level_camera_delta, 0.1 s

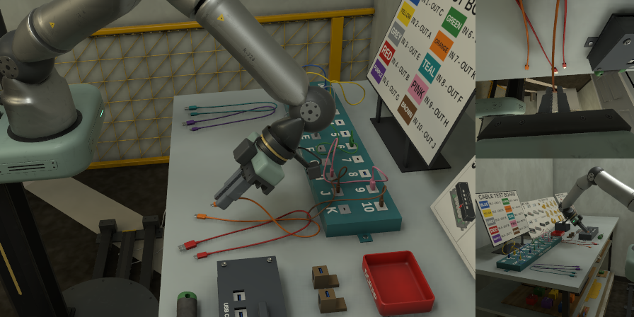R -56 558 712, -70 70 -13, 16 -2 -99, 9. Camera 656, -3 55 83, 100 5 0

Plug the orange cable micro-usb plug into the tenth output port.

R537471501501499471491
